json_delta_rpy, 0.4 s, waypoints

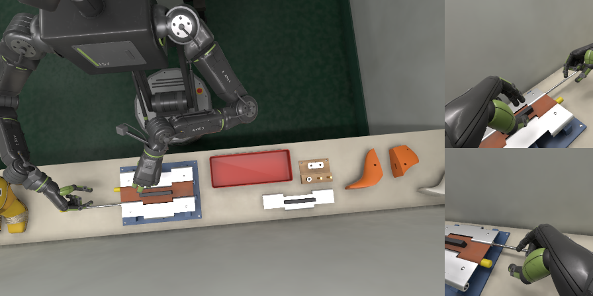R 518 -201 943, 0 71 -71, 100 0 0, 16, tips 15 25 124, 15 68 125, 7 44 73, -10 40 65, -21 39 60. L 468 17 1021, 19 -37 -91, -93 24 -29, 24, tips 15 -27 125, 24 -66 126, 7 -66 125, -10 -40 66, -21 -39 60. Base. Camera 470 295 1861, -9 1 -100, 9 100 0

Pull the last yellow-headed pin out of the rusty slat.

{"right": {"position": {"x": -15.5, "y": 29.7, "z": -6.7}, "rotation": {"roll": 5.6, "pitch": 0.3, "yaw": 0.0}, "grip": 0.16, "thumb": {"thumb_x": 0.2, "thumb_y": 0.1, "thumb_z": 0.0}, "index": {"index_x": -0.7, "index_y": 0.6, "index_z": -0.3}, "middle": {"middle_x": 0.0, "middle_y": -0.1, "middle_z": 1.1}, "ring": {"ring_x": -0.1, "ring_y": 0.2, "ring_z": -0.4}, "little": {"little_x": 0.2, "little_y": 0.5, "little_z": 0.3}}, "left": {"position": {"x": 0.1, "y": 0.2, "z": -0.1}, "thumb": {"thumb_x": 0.1, "thumb_y": 0.2, "thumb_z": 0.0}, "index": {"index_x": 0.0, "index_y": 0.4, "index_z": -0.2}, "middle": {"middle_x": 0.0, "middle_y": 0.5, "middle_z": 0.2}, "ring": {"ring_x": 0.0, "ring_y": 0.0, "ring_z": 0.1}, "little": {"little_x": 0.4, "little_y": 0.1, "little_z": -0.7}}, "base": {"forward": -0.1, "left": 0.0, "turn_left": 0.0}}
